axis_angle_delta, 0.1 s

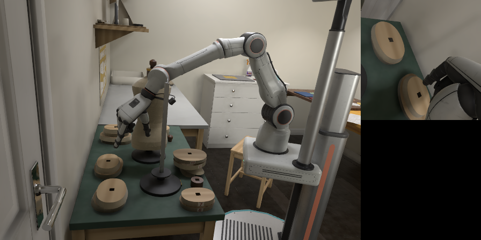R 675 287 150, 10 -24 -97, 61 78 -13, 94, tips 21 -12 176, 22 145 178, 9 62 106, -14 57 94, -31 56 84. Base. Camera 289 1287 608, 17 -93 -32, -98 -21 8

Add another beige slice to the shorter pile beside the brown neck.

position: 4.5 0.4 -1.1; rotation: 0.00 -0.21 -0.98 9.1; gripper: 9.4; thumb: 0.0 0.0 0.0; index: 0.0 0.0 0.0; middle: 0.0 0.0 0.0; ring: 0.0 0.0 0.0; little: 0.1 0.0 -0.1
base: 0.0 0.0 0.0
